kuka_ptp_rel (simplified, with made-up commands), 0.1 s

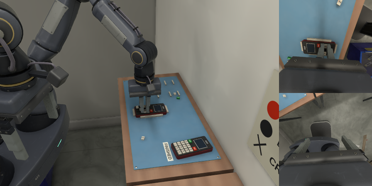R joints -15 -2 21 114 -16 80 41, 285 -120 218, 0 0 -100, 0 -100 0, 110. L joints 10 31 14 103 -35 53 -48, 460 219 30, 0 0 -100, -96 -29 0, 9. Torso joints 524. Base. Camera 559 -406 533, -15 81 -56, 99 17 -3

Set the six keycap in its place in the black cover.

L: GRIP(24.1)
